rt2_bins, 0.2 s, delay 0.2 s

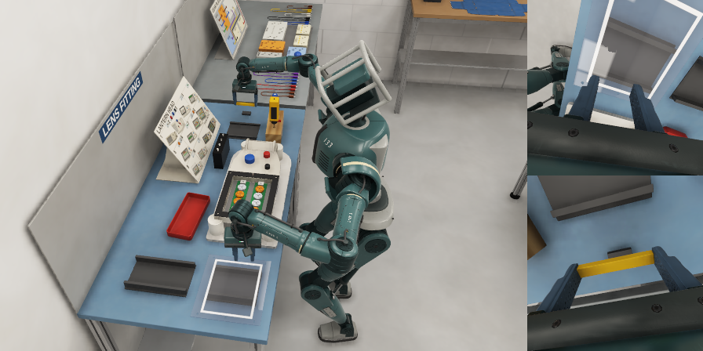R 456 -581 85, 0 -1 -100, 99 -13 0, 91. L 401 418 175, 1 -1 -100, 100 0 1, 41. Base. Camera 292 1318 1364, 3 -73 -68, -100 -3 -2

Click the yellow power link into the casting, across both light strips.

0 125 162 143 128 128 128 67 128 128 128 128 128 128 161 128 128 128
